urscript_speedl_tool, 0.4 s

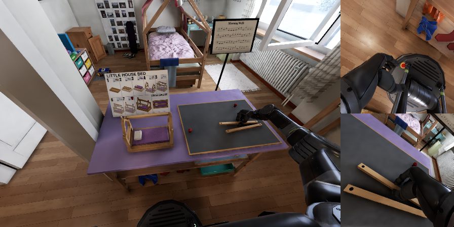R 469 651 538, -12 99 -2, -13 0 99, 16, tips 15 36 125, 21 62 128, 6 71 126, -12 60 120, -28 71 109. L -267 927 -42, 76 65 4, 62 -71 -34, 60, tips 15 -9 124, 21 -84 126, 4 -84 125, -12 -85 122, -28 -87 109. Base. Head -8 46. Camera 1438, 0 73 69, 100 0 0

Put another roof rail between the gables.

speedl(in_tool([0.112, -0.015, -0.136, 0.00, 0.00, 0.00]), a=5) # right
rq_move(251) # right
set_thumb([-0.009, -0.032, 0.009]) # right
set_index([0.000, 0.000, 0.000]) # right
set_middle([-0.005, -0.008, -0.003]) # right
set_ring([-0.004, 0.013, 0.009]) # right
set_little([0.000, 0.000, 0.000]) # right
speedl(in_tool([0.000, 0.000, 0.000, 0.00, 0.00, 0.00]), a=5) # left
rq_move(95) # left
set_thumb([0.000, 0.000, 0.000]) # left
set_index([0.000, 0.000, 0.000]) # left
set_middle([0.000, 0.000, 0.000]) # left
set_ring([0.000, 0.000, 0.000]) # left
set_little([0.000, 0.000, 0.000]) # left
set_base([0.000, 0.000, 0.000])
set_head([0.00, 0.00])
